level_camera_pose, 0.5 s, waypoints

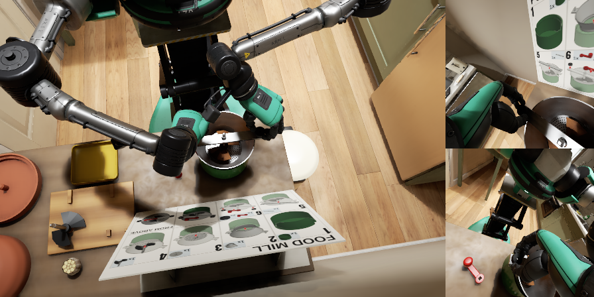R -85 661 275, 1 100 -1, 13 1 99, 17, tips 16 29 124, 24 62 125, 6 61 125, -10 42 56, -22 42 51. L 91 661 299, 0 100 -1, -92 0 40, 17, tips 15 -31 124, 24 -63 125, 6 -62 125, -10 -42 56, -22 -42 51. Base. Camera 800, 0 93 36, 100 0 0
R479665319501600499513501599017t500500500i500500500m500500500r500500500l500500500 L523665325500600499408500540017t500500500i500500500m500500500r500500500l500500500 B500500500

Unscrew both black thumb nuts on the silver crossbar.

R479665319500600499500501600002t501520494i498491497m500493497 L523665325501600500404501527003t504480493i499508498m500507497r500499499
